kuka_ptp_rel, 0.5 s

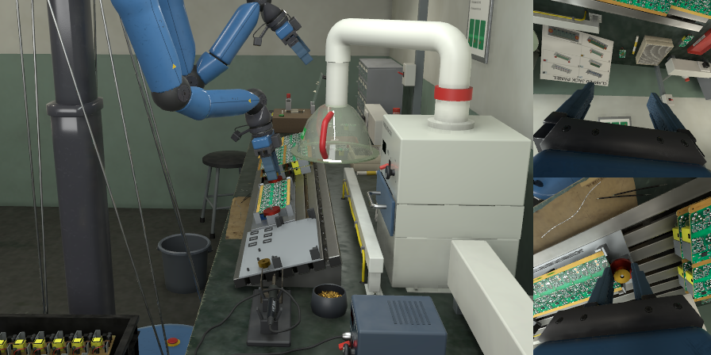R joints -53 15 70 -12 -76 66, 409 138 97, 26 0 -97, 20 98 5, 33. L joints 14 6 139 0 -103 -14, 502 323 428, 64 16 -75, -6 98 16, 94. Torso joints 803. Base. Camera 452 -1659 608, -3 96 -28, 100 4 0

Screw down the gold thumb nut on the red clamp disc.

R: PTP_REL {A1 0.03, A2 0.28, A3 -0.32, A4 0.07, A5 -0.27, A6 -57.76}
